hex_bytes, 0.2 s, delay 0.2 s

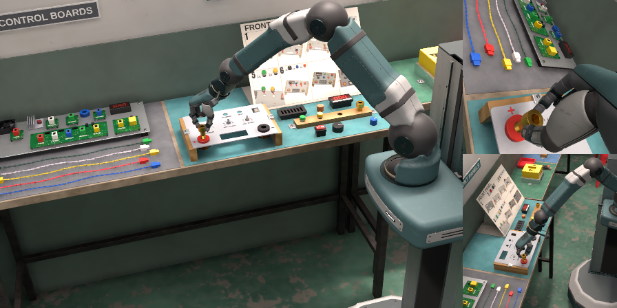R -150 1015 1663, -1 100 -1, -80 0 59, 9, tips 16 32 124, 16 67 125, 6 45 63. Base. Camera 1117, -4 56 83, 100 6 0

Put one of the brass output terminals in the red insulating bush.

7FD803836800800800FFF800800800800800800800800800800800800
